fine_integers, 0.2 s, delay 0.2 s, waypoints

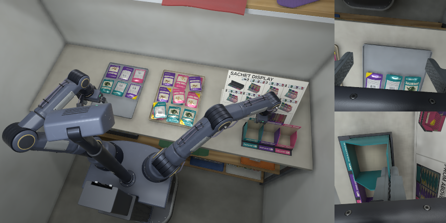R 422 -631 129, 0 0 -100, 100 1 0, 1. L 260 209 303, 0 0 -100, 0 100 0, 110. Base. Camera -187 -321 1305, 43 15 -89, 22 -97 -5
42235,-63115,12936,-22096,-22279,-35,106,26002,20924,30335,1,-31392,-10,11000,0,0,0

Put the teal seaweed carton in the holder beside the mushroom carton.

42290,-63073,12393,-22226,-22217,-30,26,25940,20922,30319,1,-31403,2,11000,-1,-1,1
